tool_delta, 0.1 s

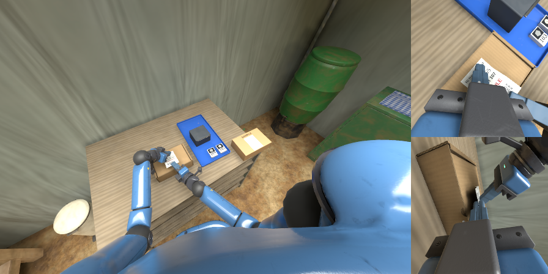R -186 734 370, -69 20 69, -10 -98 18, 0. L -232 740 447, 30 76 57, 88 0 -47, 0. Base. Head -17 52. Camera 1631, 0 79 62, 100 0 0

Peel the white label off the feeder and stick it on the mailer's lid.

R500500500500500500516 L497500503500499500500 B500500500
